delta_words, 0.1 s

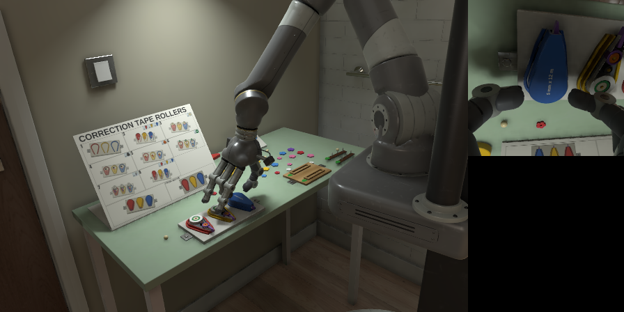R -26 527 959, -19 98 -1, -70 -14 -70, 47, tips 0 -36 158, 30 100 175, 0 35 161, -30 96 175. Base. Camera 569, -3 39 92, 100 7 0

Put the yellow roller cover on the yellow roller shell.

R right 13 up 15 away 20 tipnear 1 cw 7 tipright 1 open 2t500499500i500519488m500501500r500520488 B500500500
